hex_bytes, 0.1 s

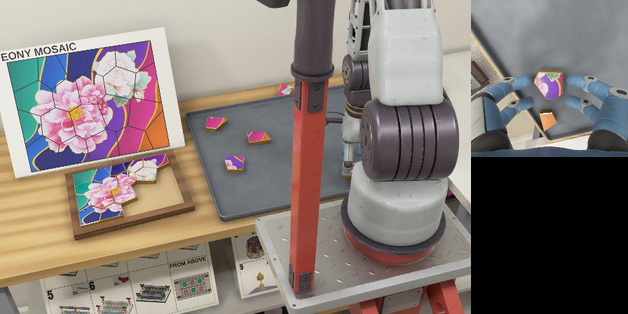R 243 871 1036, 0 100 0, 11 0 99, 50, tips 19 -33 131, 18 33 131, -18 33 131, -18 -33 131. Base. Camera 903, -2 63 78, 100 4 0

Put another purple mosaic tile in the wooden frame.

8068028268008008009AD800800800800800800800800800800800800800800800
